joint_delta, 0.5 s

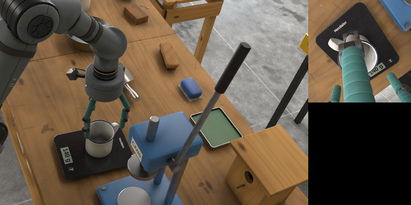R joints 9 -19 22 113 -15 53 -3, 541 37 138, 1 -1 -100, 1 -100 1, 107. Torso joints 841. Camera 196 -655 1055, 42 56 -72, 88 -45 16

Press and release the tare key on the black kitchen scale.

R558483419659560462433446
